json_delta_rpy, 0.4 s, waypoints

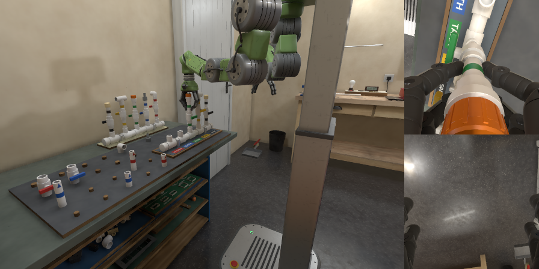R 262 -543 248, 0 0 -100, 99 -16 0, 126, tips 18 -74 147, 18 74 147, -18 74 147, -18 -74 147. L 517 -48 201, -1 0 -100, 97 26 -1, 16, tips 19 17 146, 18 -15 146, -18 -6 143, -18 8 143. Base. Camera -163 874 417, 52 -79 -31, -84 -54 -2

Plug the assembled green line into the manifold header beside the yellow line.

{"right": {"position": {"x": -0.1, "y": 0.0, "z": 0.0}, "middle": {"middle_x": 0.0, "middle_y": -0.1, "middle_z": 0.0}}, "left": {"position": {"x": -1.2, "y": 1.1, "z": -1.9}, "rotation": {"roll": -0.2, "pitch": -0.5, "yaw": 0.0}, "grip": 0.01, "thumb": {"thumb_x": 0.0, "thumb_y": -9.2, "thumb_z": -3.3}, "index": {"index_x": 0.0, "index_y": 13.3, "index_z": -4.9}, "middle": {"middle_x": 0.0, "middle_y": 2.3, "middle_z": -1.1}, "ring": {"ring_x": 0.0, "ring_y": -2.6, "ring_z": -0.6}}, "base": {"forward": 0.2, "left": -0.4, "turn_left": 0.0}}
